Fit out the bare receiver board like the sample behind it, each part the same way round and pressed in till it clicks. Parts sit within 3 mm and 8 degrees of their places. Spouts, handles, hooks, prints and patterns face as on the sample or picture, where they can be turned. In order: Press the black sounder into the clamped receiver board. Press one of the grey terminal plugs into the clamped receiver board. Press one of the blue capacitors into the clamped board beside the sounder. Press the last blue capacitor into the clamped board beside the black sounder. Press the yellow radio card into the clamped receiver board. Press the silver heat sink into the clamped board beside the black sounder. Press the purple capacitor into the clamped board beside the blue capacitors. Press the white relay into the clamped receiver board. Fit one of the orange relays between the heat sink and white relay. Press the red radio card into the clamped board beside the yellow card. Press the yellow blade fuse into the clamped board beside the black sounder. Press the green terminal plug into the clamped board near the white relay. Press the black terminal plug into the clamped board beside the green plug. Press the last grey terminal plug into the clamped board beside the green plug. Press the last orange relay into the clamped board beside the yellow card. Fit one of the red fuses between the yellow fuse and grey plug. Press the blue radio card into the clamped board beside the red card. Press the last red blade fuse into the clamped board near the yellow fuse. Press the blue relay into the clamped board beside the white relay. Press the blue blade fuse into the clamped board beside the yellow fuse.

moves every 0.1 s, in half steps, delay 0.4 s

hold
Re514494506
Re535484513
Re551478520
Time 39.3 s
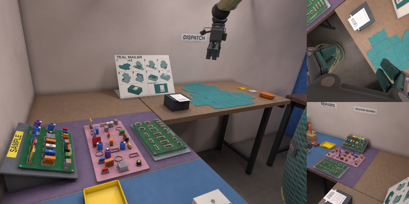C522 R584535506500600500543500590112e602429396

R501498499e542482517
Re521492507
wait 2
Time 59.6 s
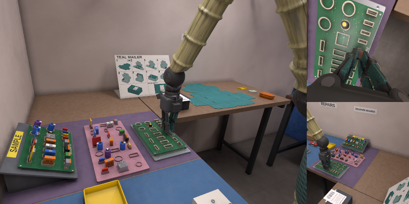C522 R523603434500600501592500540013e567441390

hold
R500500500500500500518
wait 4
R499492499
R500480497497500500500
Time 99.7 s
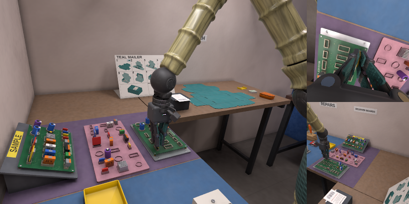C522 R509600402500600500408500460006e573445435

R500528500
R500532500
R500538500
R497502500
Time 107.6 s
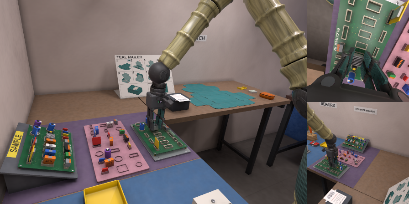C522 R508601435500600500408500461027e583451458

R500502500
R500504500
R500506500
R501508499
R501510499
R499512499
R499512499
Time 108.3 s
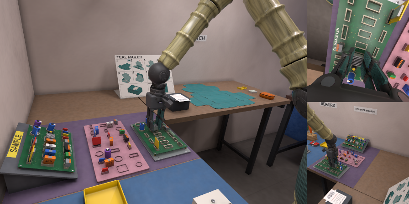C522 R508602435500600500408500461027e582452458

R499516499
R500520500
R500524500
R500530500
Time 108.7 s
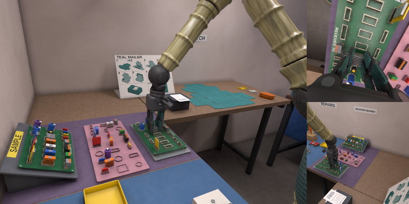C522 R508604435500600500408500461027e580452457

R500534500
R497502500500500500500
hold
R499502499
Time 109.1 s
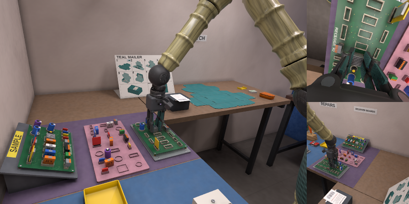C522 R508604435499600501408500461027e580452457

hold
hold
hold
R500500500
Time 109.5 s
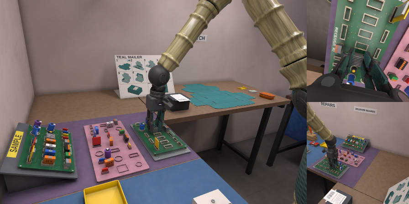C522 R508604435500600501408500461027e580452456

hold
hold
hold
hold
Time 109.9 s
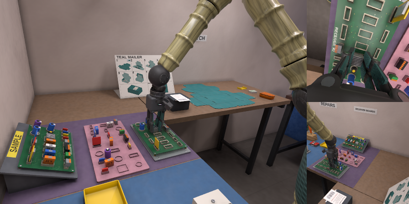C522 R508604435500600501408500461027e580452456

R499500499500500500510
R499500499500500500508
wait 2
R501492499
R501480499
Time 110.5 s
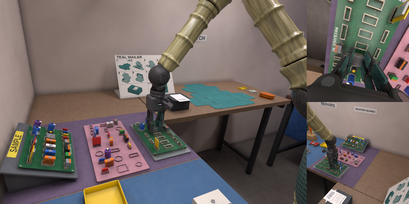C522 R508604435500600501408500461032e580452456

R501470499
R500464497
R492466491499502499500
R478476477499506499500
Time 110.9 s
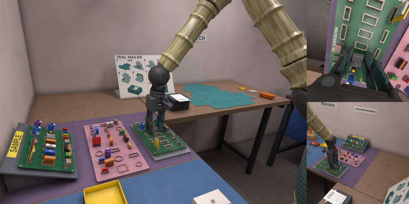C522 R508603435500600501408500461035e582451457

R461488460500510500500
R443494441500514500500
R431498430500518500500
R429502427500518500500
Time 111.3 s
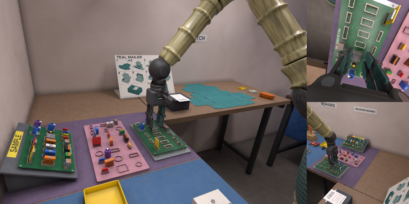C522 R507596433500600500408500462035e584449456

R430506429499518501500
R429506427499520501500
R429506427499520501500
R427506426499518501500
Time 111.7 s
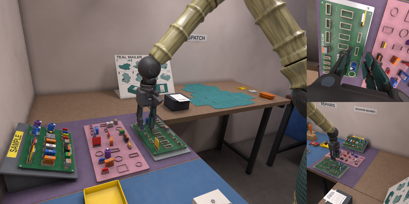C522 R494595421500600501404501473035e572450444

R431506430499518501500
R437508436501518501500
R450506449501514501500
R466504463499508501500
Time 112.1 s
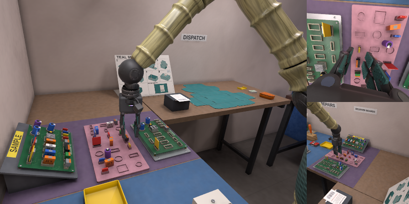C522 R478596405500600500401500487035e559455430

R483504483499504501500
hold
hold
hold
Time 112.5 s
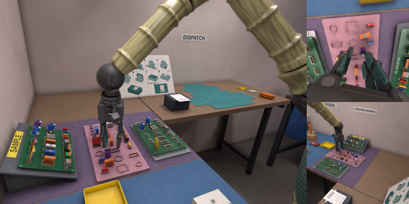C522 R466598392500600501400500498035e550459420

hold
hold
R501498501
hold
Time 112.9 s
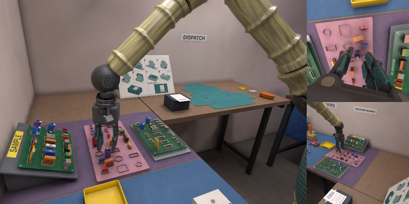C522 R464598391500600500400500499035e550460419

hold
R501500501
hold
R500500500
R500508500
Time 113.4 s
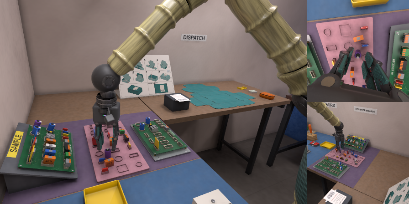C522 R465598391500600500400500499035e550459419

R501520499
R499528499
R499528499
R500522500
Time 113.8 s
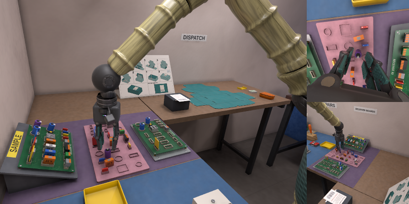C522 R465599392500600500400500499035e550460419

R501514499
R501508499
hold
R500500500
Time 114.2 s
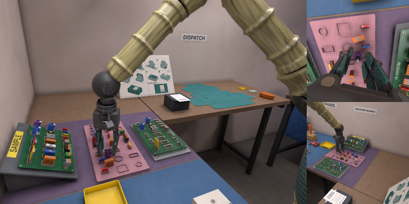C522 R465605392500600500400500499035e547463419

hold
hold
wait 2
R500500497
hold
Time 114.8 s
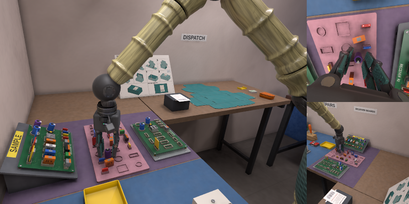C522 R465606392500600500400500499035e547463419

hold
hold
R500498500500500500465
hold
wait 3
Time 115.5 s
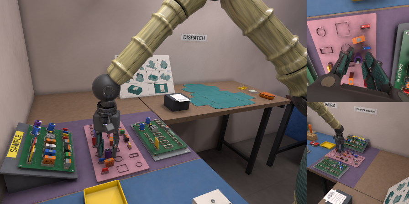C522 R465606391500600500400500499035e547463418

hold
R500494500
R501482499
R501470501500502500500
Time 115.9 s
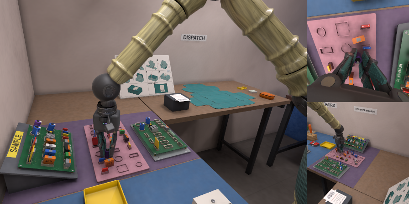C522 R465606391500600500400500499017e547463419

R504458504500504500500
R507456516500512500500
R514462531500524500500
R521470544500532500500
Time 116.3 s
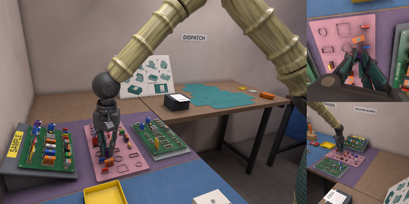C522 R465602391500600500400500500017e548461419

R524478550500536500500
R522480551500538500500
R522482551500538500500
R524484550500536500500
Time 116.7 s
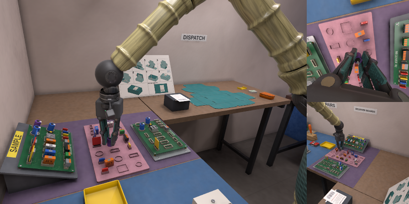C522 R467594398500600500401499516017e555455420

R524486550500538500500
R522486551500538497500
R523490553500538497500
R523490553500538500500
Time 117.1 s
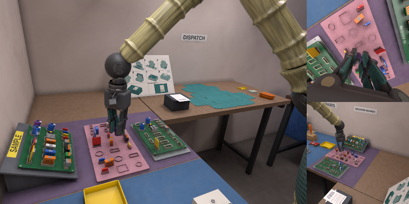C522 R472590409499600500409499542017e561450422

R524490550501536501500
R524492550501536499500
R524494550501538499500
R522500551500538500500
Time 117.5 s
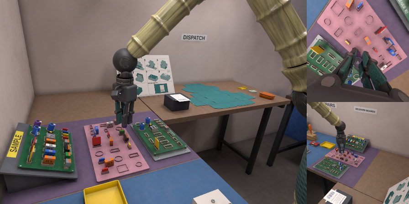C522 R477588420500600499426500567017e565447423

R522504551500538500500
R522510551500538500500
R522518551500538500500
R522530548500536500500
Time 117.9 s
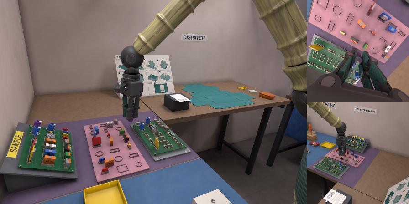C522 R482587431500600500447500585017e569444423

R521542544501532499500
R515546536501526499500
R507538518500514500500
R504524507500506500500
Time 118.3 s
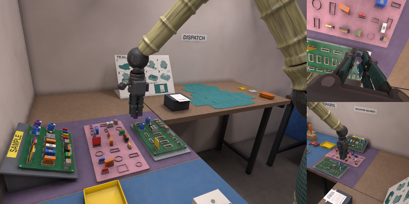C522 R487591443499600500473500596017e569445425

R501510501
R501502499501500501500
hold
hold
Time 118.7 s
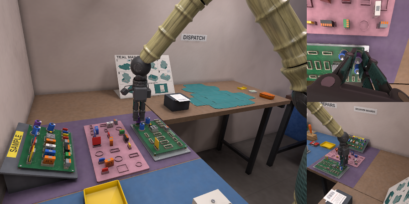C522 R489599448500600500486500599017e564449426

R500500500
R499502499500496500500
R499506499500494500500
R500508500
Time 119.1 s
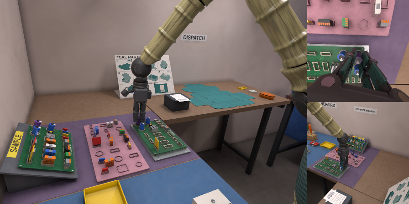C522 R490600448500600500486500599017e564449426

R500510500
R500510500
R501512499
R501512499
